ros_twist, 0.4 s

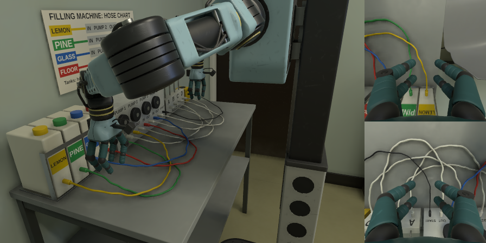R 377 -342 147, 1 0 -100, 0 100 0, 36, tips 19 -26 131, 19 26 131, -19 26 131, -19 -26 131. L 378 335 147, 0 0 -100, 0 100 0, 35, tips 19 25 131, 19 -26 131, -19 -26 131, -19 25 131. Base. Camera -61 815 501, 39 -85 -37, -92 -40 -5

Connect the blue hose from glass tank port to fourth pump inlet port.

right_twist: {linear: {x: 0.001, y: -0.001, z: -0.001}, angular: {x: 0.00, y: 0.01, z: 0.00}}
right_gripper: {position: 0.036}
right_thumb: {thumb_x: 0.000, thumb_y: 0.000, thumb_z: 0.000}
right_index: {index_x: 0.000, index_y: 0.000, index_z: 0.000}
right_middle: {middle_x: 0.000, middle_y: 0.000, middle_z: 0.000}
right_ring: {ring_x: 0.000, ring_y: 0.000, ring_z: 0.000}
left_twist: {linear: {x: 0.001, y: 0.000, z: -0.001}, angular: {x: -0.01, y: -0.01, z: 0.00}}
left_gripper: {position: 0.035}
left_thumb: {thumb_x: 0.000, thumb_y: 0.000, thumb_z: 0.000}
left_index: {index_x: 0.000, index_y: 0.000, index_z: 0.000}
left_middle: {middle_x: 0.000, middle_y: 0.000, middle_z: 0.000}
left_ring: {ring_x: 0.000, ring_y: 0.000, ring_z: 0.000}
cmd_vel: {linear: {x: 0.000, y: 0.000}, angular: {z: 0.000}}
